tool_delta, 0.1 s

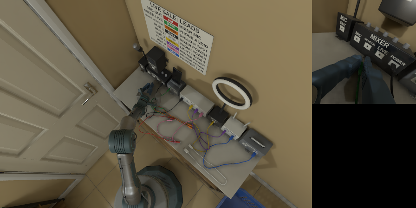R -197 1169 623, 29 31 91, 96 -11 -26, 7. Base. Camera 2046, -13 92 37, 99 14 0

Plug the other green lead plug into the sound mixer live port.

R510504493487502503493 B500500500
